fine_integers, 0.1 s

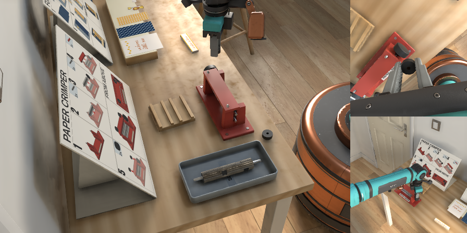R 643 -182 135, 0 -1 -100, -66 -75 0, 25. Camera 1067 576 765, -24 -65 -72, -91 42 -7
64271,-18208,13548,29378,-10996,24,2505

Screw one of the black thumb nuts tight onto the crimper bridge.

68066,-15496,12699,29424,-10980,62,1615
